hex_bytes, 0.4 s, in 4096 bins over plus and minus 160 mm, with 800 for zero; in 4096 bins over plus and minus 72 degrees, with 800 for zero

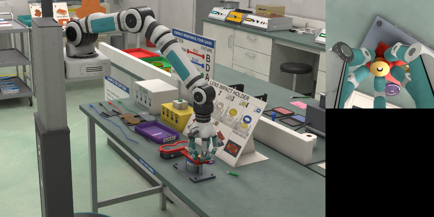R 163 767 1690, 0 100 0, -8 0 100, 32, tips 0 -24 146, 23 -8 146, 14 20 146, -14 19 147, -24 -7 147. Base. Camera 861, 1 32 95, 100 -2 0

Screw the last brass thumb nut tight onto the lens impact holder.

8088088007F7800508CBF800800800800800800800800800800800800800800800800800800
